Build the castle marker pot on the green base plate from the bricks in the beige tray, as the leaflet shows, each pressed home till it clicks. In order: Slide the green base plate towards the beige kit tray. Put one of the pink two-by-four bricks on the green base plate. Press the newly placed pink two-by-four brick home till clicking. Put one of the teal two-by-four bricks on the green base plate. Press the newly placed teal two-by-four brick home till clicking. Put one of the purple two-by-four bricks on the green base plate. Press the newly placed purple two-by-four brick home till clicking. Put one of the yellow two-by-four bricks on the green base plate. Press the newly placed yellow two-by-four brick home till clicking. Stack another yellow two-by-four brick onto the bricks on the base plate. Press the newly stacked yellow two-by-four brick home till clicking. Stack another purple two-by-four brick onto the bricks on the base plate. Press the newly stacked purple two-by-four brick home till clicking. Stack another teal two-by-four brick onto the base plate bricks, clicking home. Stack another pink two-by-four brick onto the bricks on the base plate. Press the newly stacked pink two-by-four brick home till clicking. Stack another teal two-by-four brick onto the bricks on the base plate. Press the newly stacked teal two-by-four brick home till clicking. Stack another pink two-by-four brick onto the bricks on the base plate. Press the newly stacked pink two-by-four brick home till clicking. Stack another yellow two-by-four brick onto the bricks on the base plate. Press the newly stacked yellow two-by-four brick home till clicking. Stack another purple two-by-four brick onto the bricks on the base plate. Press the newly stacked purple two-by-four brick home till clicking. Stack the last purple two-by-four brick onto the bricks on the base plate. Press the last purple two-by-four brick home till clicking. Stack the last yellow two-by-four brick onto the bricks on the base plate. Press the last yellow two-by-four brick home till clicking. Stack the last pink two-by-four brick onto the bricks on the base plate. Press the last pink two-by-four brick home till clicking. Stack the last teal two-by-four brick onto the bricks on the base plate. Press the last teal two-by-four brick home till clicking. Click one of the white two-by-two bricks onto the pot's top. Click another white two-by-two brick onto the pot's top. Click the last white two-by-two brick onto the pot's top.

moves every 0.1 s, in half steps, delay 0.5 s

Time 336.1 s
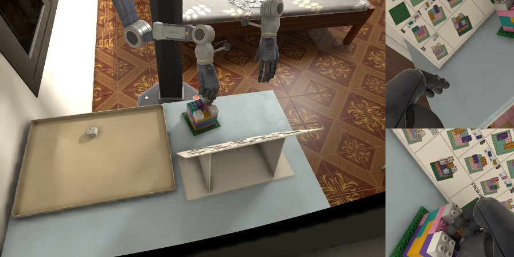C557 R521686403483598492541499409023t515520624i515573626m506543571r490540563l478540556e449658462 L578681437500600500498500600096t515512623i521394624m504394625r488393622l472396602e596576517

R487486503
Rl501499501
R497500503500500500500
hold
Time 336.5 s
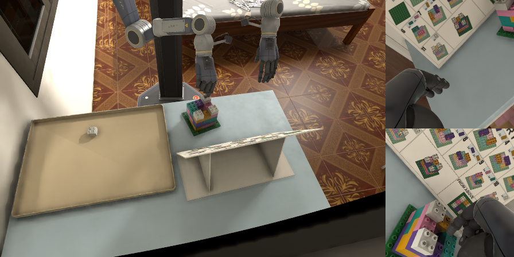C557 R517677404481598494529500404022t515521624i515573626m506543574r490541565l478540559e451657461 L578681437500600500498500600096t515512623i521394624m504394625r488393622l472396602e596576517

hold
R483500496
R465500490500502500500
R446500485
R429500481500502500500
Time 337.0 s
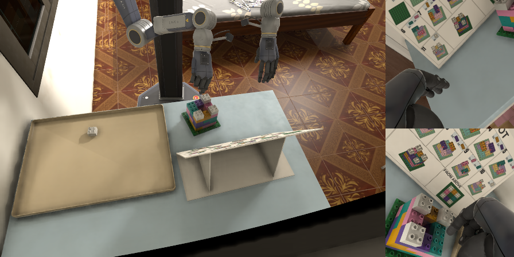C557 R513674405480598496519500402023t515521624i515573626m506543574r490540566l479539560e453656461 L578681437500600500498500600096t515512623i521394624m504394625r488393622l472396602e596576517

R414502475500502500500
R404506473500502500500
R400512471500502500500
R400516471500502500500
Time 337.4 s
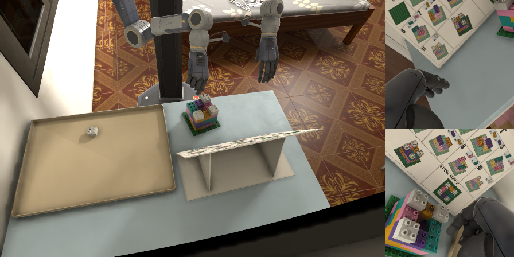C557 R509674403480598496518500402023t515521624i515573626m506543574r490540566l479539560e450657461 L578681437500600500498500600096t515512623i521394624m504394625r488393622l472396602e596576517

R402520473500502500500
R402522473498504501500
R400522471
R400522471500502500500
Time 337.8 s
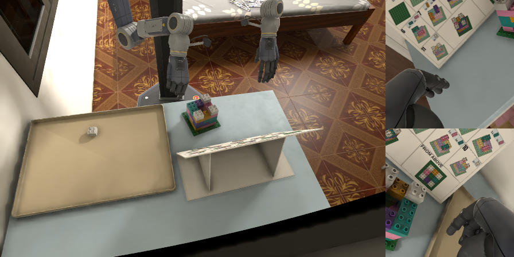C557 R490675398480598497517500401023t515521624i515573626m506543574r490540566l479539560e441662464 L578681437500600500498500600096t515512623i521394624m504394625r488393622l472396602e596576517

R402524473500502500500
R402524473
R402524473500502500500
R402524473500504500500
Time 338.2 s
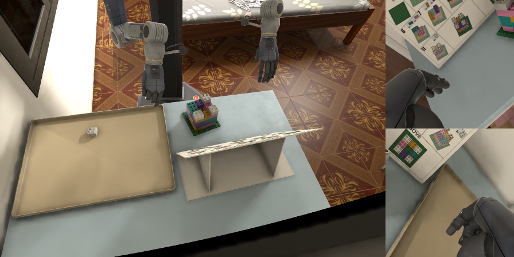C557 R468680392479598497515500401023t515521624i515573626m506544574r490540566l479539560e431666471 L578681437500600500498500600096t515512623i521394624m504394625r488393622l472396602e596576517

R403522472
R403524472
R402524473497502500500
R404526473497504500500
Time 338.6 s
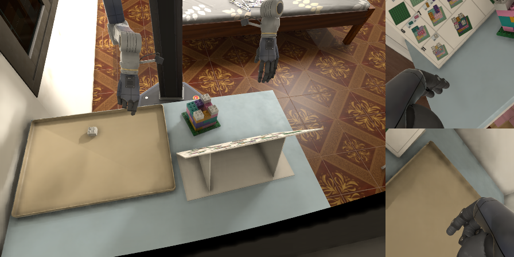C557 R446685385479598498514500401023t515521624i515573626m506544574r490540566l479539560e426668477 L578681437500600500498500600096t515512623i521394624m504394625r488393622l472396602e596576517

R417526476
R431524480500502500500
R451522489
R471520493498502501500
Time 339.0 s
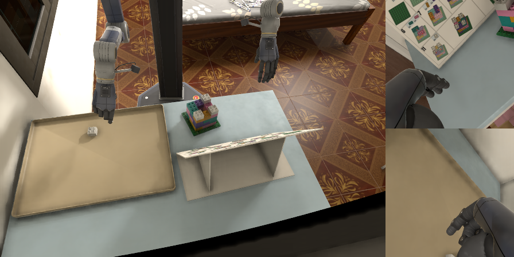C557 R425691379479598498512501401023t515521624i515573626m506544574r490540566l479539560e424668478 L578681437500600500498500600096t515512623i521394624m504394625r488393622l472396602e596576517

R486514499
R496510501
R498508501
hold
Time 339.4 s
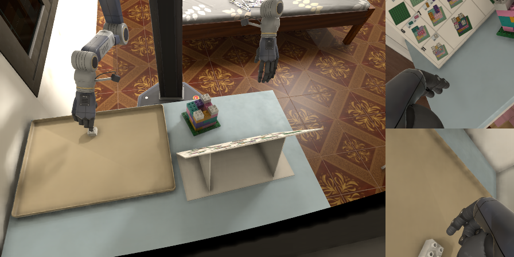C557 R408697374480598498510500400023t515521624i515573626m506544574r490540566l479539560e422667475 L578681437500600500498500600096t515512623i521394624m504394625r488393622l472396602e596576517

R500502503
R500502503
hold
hold
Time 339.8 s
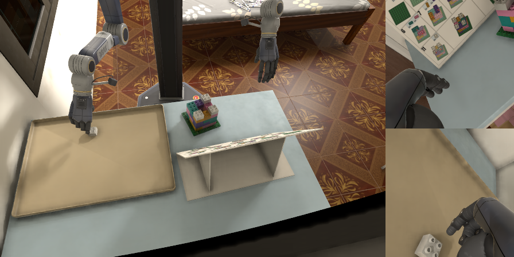C557 R406700374479598498509500400023t515521624i515573626m506544574r490540566l479539560e422667475 L578681437500600500498500600096t515512623i521394624m504394625r488393622l472396602e596576517

R498510501
R498522501
R498526501
R498522501
R498516504
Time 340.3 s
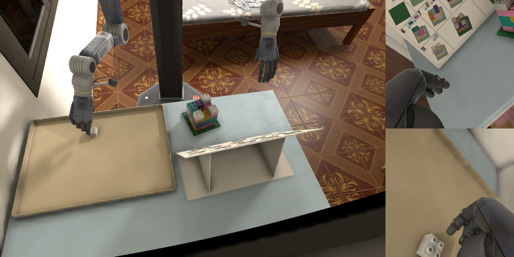C557 R406700374479598498509500400023t515521624i515573626m506544574r490540566l479539560e422667475 L578681437500600500498500600096t515512623i521394624m504394625r488393622l472396602e596576517

R497510503
R498506501
hold
hold
